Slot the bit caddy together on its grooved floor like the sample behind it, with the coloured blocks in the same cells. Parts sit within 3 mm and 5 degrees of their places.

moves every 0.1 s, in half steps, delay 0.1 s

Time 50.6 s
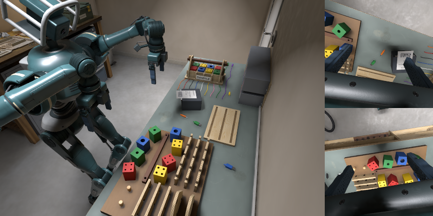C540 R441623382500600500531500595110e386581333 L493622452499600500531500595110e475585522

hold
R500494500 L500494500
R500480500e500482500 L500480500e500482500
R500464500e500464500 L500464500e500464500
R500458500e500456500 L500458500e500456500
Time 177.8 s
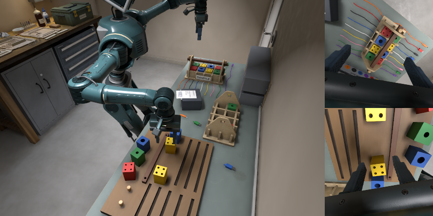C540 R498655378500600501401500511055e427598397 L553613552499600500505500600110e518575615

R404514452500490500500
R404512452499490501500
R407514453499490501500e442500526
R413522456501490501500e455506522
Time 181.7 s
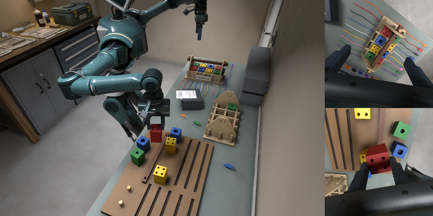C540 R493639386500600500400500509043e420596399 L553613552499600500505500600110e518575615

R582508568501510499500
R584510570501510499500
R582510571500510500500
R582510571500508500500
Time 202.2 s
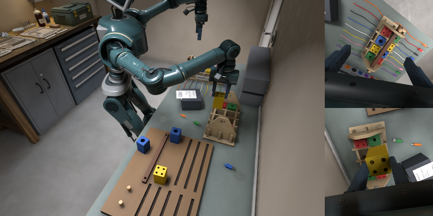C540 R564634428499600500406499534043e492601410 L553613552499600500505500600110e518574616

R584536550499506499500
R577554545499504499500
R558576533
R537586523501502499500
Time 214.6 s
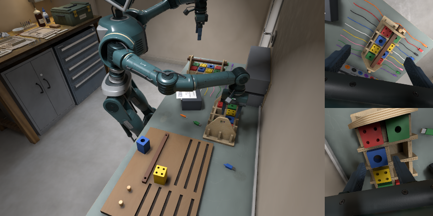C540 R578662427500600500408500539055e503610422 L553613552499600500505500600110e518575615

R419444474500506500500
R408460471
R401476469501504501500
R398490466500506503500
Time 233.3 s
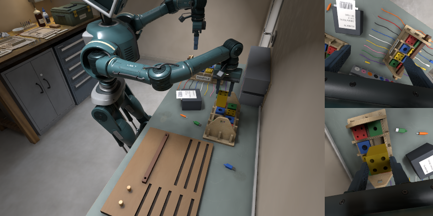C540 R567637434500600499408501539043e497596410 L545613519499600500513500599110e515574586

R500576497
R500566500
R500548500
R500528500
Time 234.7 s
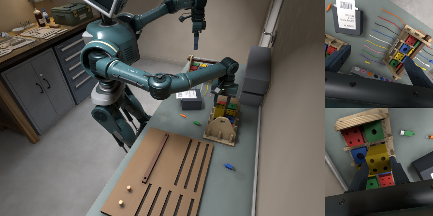C540 R567655433500600500408500539043e496606409 L545613519499600500513500599110e515574586

R500518500
R501512501
R499510501
R499508501
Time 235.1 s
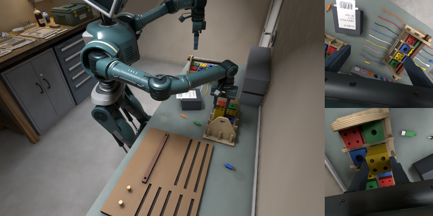C540 R567658433500600500408500539043e496607409 L545613519499600500513500599110e515574586

R500510500
R500508500
R500506500
hold
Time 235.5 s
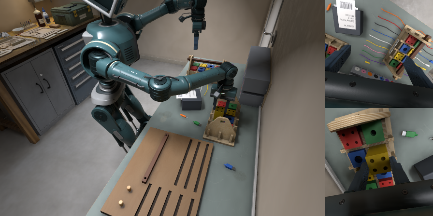C540 R567661433500600499408500539043e496608409 L545613519499600500513500599110e515574586

hold
hold
R500512500
R500528500
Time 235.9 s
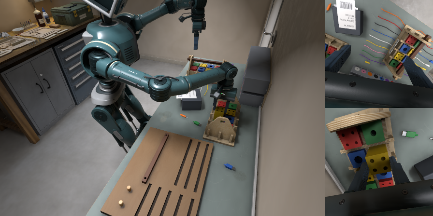C540 R567661433500600499408501539043e496608409 L545613519499600500513500599110e515574586

R500538500
R500538500
R500528500
R500518500
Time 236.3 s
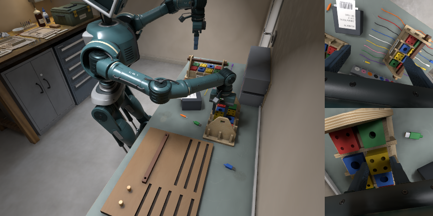C540 R567669433500600500408500539043e496611409 L545613519499600500513500599110e515574586

R500508500
R500502500500502500510
R500500500500502500509
hold
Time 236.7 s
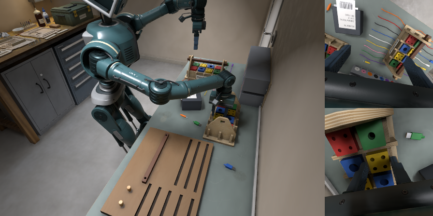C540 R567671433500600499408500540051e496612410 L545613519499600500513500599110e515574586

hold
R500498500
R500482500
R497460497500500500478
R490432490
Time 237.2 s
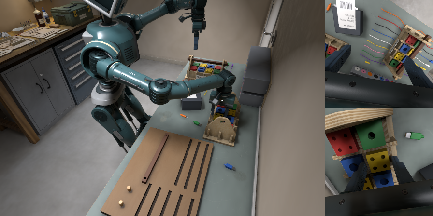C540 R567669433500600499408500540052e496612410 L545613519499600500513500599110e515574586

R478416482
R459416464
R443428447500498500500
R429452435
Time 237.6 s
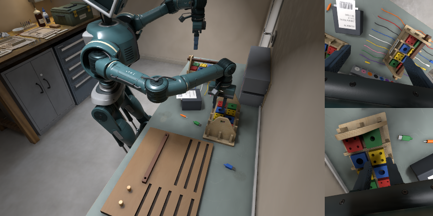C540 R564655431501600500408501540030e492605402 L545613519499600500513500599110e515574586

R421476429
R415496426
R417508425
R418518426500498503500
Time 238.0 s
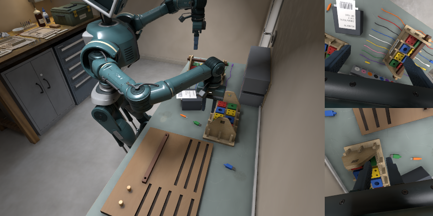C540 R546646415501600500408501539030e476604387 L545613519499600500513500599110e515574586

R419526428
R419528428
R419532428
R421532429
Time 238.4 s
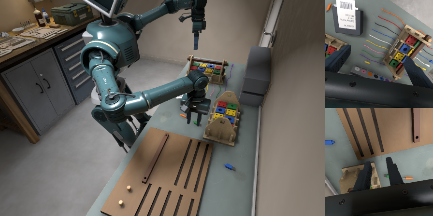C540 R528651399500600500408500539030e456604376 L545613519499600500513500599110e515574586

R422532430
R421534429
R421534429500498500500
R419532428
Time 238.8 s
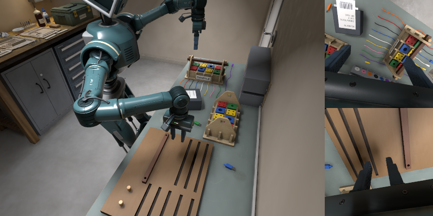C540 R510658383500600500408500539030e436602371 L545613519499600500513500599110e515574586

R421532429
R421534429
R421534429
R425538433
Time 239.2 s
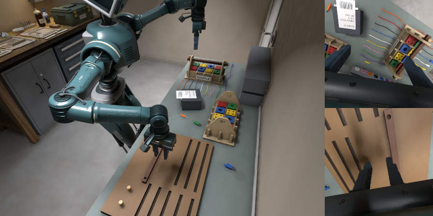C540 R493666368500600500407500538030e419597372 L545613519499600500513500599110e515574586

R433542439500498500500e461490508
R455542457
R477534478500500500500
R492518494
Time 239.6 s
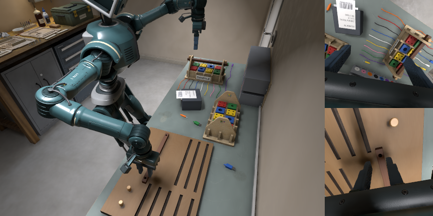C540 R479674355500600500407500537030e410594374 L545613519499600500513500599110e515575586

R499506499
hold
hold
R500510500
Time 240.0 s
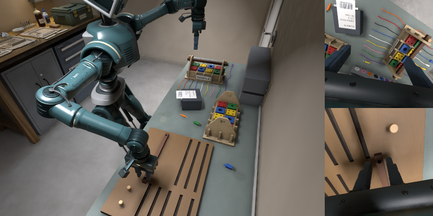C540 R478677355500600500407500537030e410594374 L545613519499600500513500599110e515574586

R500522500
R500530500
R501530501
R501522501
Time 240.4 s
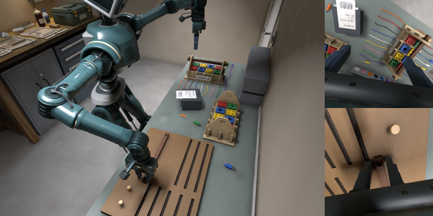C540 R477681354500600500407500537030e411595373 L545613519499600500513500599110e515574586

R500514500
hold
R500502500
R500500500500500500470
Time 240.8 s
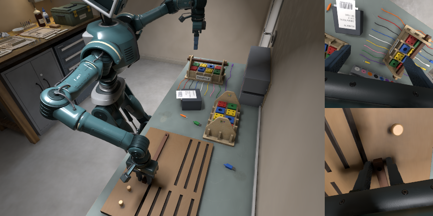C540 R478684355500600500407500537030e413595373 L545613519499600500513500599110e515574586

hold
hold
hold
hold
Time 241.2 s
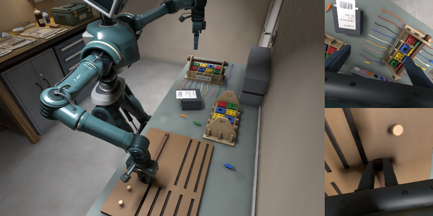C540 R477684355500600500407500537017e413595373 L545613519499600500513500599110e515574586

hold
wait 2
R506486500 L505504487500502497460
R514470498 L511510471499504493460
R544458492 L521520446498506489460
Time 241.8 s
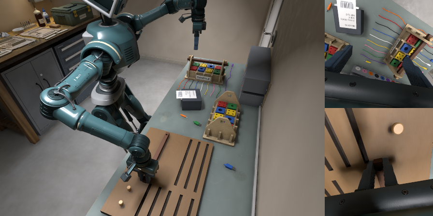C540 R478682355500600500407500537017e413595373 L545613517501600500514500599099e515574585

R575454487 L526526425496508484460
R595460485 L532530411498508480460
R601466483500502500500 L533530406497508479460
R605468481 L533532406495510480462
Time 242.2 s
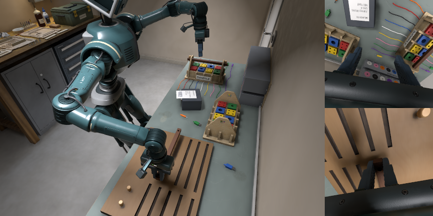C540 R495673352499600500407499537017e422599371 L551619501513599498520500598063e518576574

R605468481e606522506 L533532406495510480500
R607470483 L533530406494510479500
R605470481499502499500 L533530406494510479500
R598472483 L532530408494510479500
